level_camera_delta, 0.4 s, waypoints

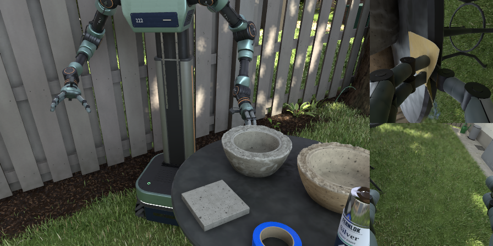R -524 471 1155, 24 37 -90, -89 -29 -36, 126, tips 0 -75 146, 12 74 147, -12 74 147. L 274 606 1128, 6 47 -88, -4 88 47, 0, tips 0 4 145, 12 -10 148, -12 -10 148. Camera 1330, -2 44 90, 100 4 0

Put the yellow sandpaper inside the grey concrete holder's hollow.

R500500500 L501462499501500500500t500492496i500510496m500511496
